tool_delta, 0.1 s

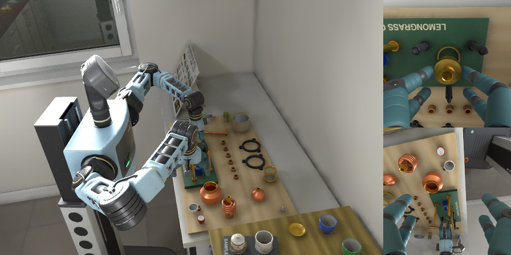R -69 852 973, 1 94 34, -100 0 2, 99, tips 19 -58 131, 19 58 131, -19 58 131, -19 -58 131. L -52 1023 1351, 0 100 -1, -14 1 99, 34, tips 19 25 131, 19 -25 131, -19 -33 131, -19 33 131. Base. Camera 1110, -4 57 82, 100 8 0

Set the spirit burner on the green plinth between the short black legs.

R500500500500500500501t500500500i500500500m500500500r500500500 L504504528500500498485t500496499i500507499m500499500r500501500
